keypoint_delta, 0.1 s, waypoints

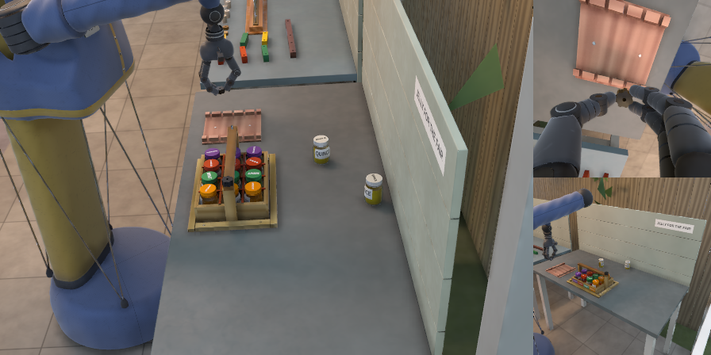R -224 1065 2063, 0 100 0, -98 0 -18, 21, tips 0 -21 176, 15 21 177, -15 22 177. Base. Camera 1185, -4 58 82, 100 6 0

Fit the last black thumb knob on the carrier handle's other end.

R515474411482501504515500494t500509497i500493498m500494497 B500500500
